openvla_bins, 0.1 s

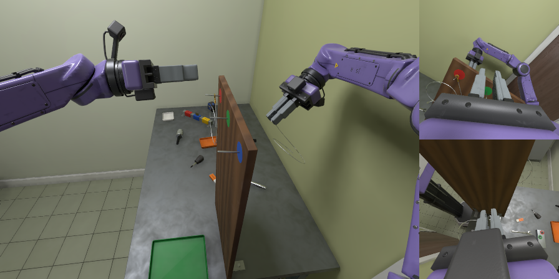R 183 -63 562, -69 71 15, -46 -59 67, 11. L -38 -136 405, 98 -12 17, 20 25 -95, 20. Base. Camera 786, 0 -78 -63

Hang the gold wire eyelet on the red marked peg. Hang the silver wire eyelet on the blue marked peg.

124 117 113 123 123 134 0 124 122 110 138 120 126 55 128 128 128
